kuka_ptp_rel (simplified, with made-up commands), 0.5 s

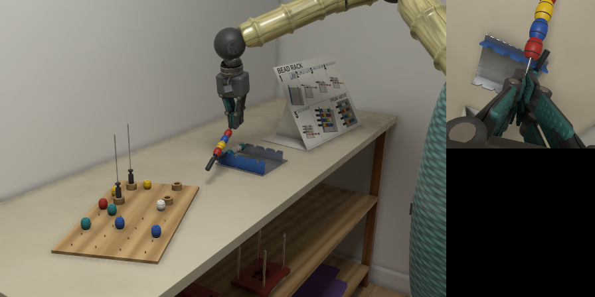R joints 136 38 39 102 -67 -75 132, 747 -294 152, 1 -21 -98, 100 4 0, 1. Torso joints 558. Base. Camera 97 914 541, 47 -82 -33, -87 -50 1

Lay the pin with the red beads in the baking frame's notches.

PTP_REL {A1 -1.21, A2 13.69, A3 0.11, A4 -2.21, A5 4.42, A6 3.77, A7 -9.11}
GRIP(0.4)
SET_torso({t1 -1.3})
